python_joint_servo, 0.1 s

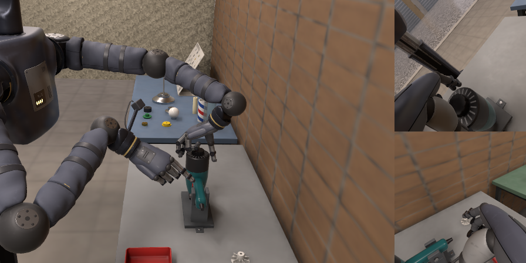R joints 41 37 -62 130 5 -88 124, 511 -73 220, 44 55 -71, 78 -62 0, 72, tips 15 -12 123, 15 106 124, 6 44 74, -10 40 66, -22 39 60. L joints 87 9 -104 45 114 -111 -154, 557 127 175, 0 0 -100, 98 -19 0, 94, tips 15 8 124, 23 -101 126, 6 -102 126, -10 -40 66, -21 -39 60. Torso joints 736. Camera 612 -1001 735, -5 92 -39, 100 8 5
right.servo_j([0.721, 0.648, -1.076, 2.277, 0.084, -1.530, 2.164])
right.gripper.move(0.072)
right.move_thumb(0.015, -0.012, 0.123)
right.move_index(0.015, 0.106, 0.124)
right.move_middle(0.006, 0.044, 0.074)
right.move_ring(-0.010, 0.040, 0.066)
right.move_little(-0.022, 0.039, 0.060)
left.servo_j([1.514, 0.148, -1.809, 0.783, 1.982, -1.943, -2.686])
left.gripper.move(0.094)
left.move_thumb(0.015, 0.008, 0.124)
left.move_index(0.023, -0.101, 0.126)
left.move_middle(0.006, -0.102, 0.126)
left.move_ring(-0.010, -0.040, 0.066)
left.move_little(-0.021, -0.039, 0.060)
torso.move(0.736)

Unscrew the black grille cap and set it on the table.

right.move_index(0.016, 0.106, 0.124)
right.move_middle(0.006, 0.044, 0.075)
right.move_ring(-0.010, 0.041, 0.067)
right.move_little(-0.021, 0.040, 0.061)
left.servo_j([1.514, 0.149, -1.809, 0.784, 1.982, -1.943, -2.685])
left.gripper.move(0.087)
left.move_thumb(0.015, 0.003, 0.124)
left.move_index(0.023, -0.096, 0.126)
left.move_middle(0.006, -0.097, 0.126)
left.move_ring(-0.010, -0.041, 0.066)
